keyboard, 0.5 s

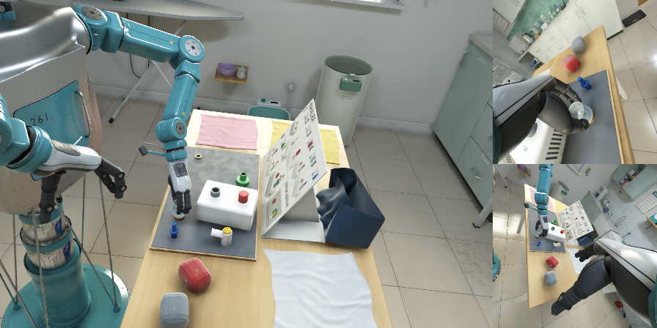R -225 464 494, 0 100 0, 74 0 67, 96, tips 15 -12 123, 21 106 124, 4 106 125. L -116 810 879, 0 100 0, -48 0 88, 33, tips 15 -20 124, 24 -68 126, 6 -69 125. Camera 871, 6 59 81, 99 -10 0

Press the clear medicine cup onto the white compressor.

L> r8 x18 thumb 1 -15 -4 index -1 9 -3 middle 0 8 -3
